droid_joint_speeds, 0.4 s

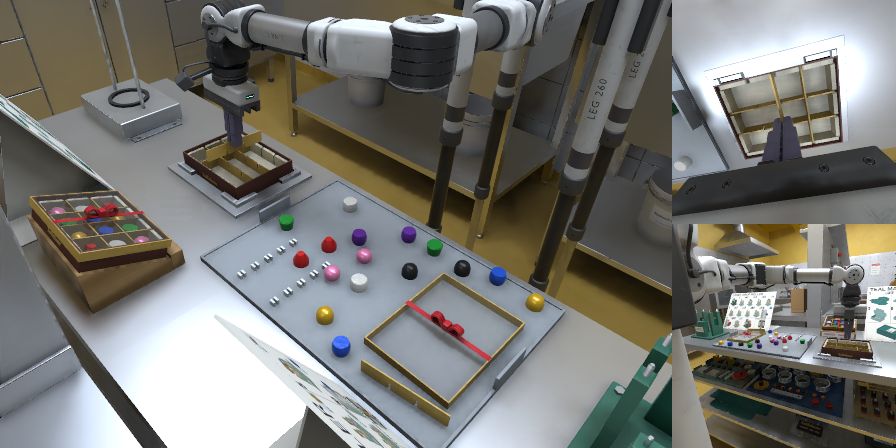R joints -9 96 94 97 88 85 96, 661 -335 80, 6 0 -100, -7 -100 0, 1. Torso joints 612. Camera 1209 397 604, -59 -50 -63, -66 75 1

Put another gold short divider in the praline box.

[0.00, -0.02, 0.02, -0.01, 0.02, -0.02, 0.01, 1.00, 0.000]
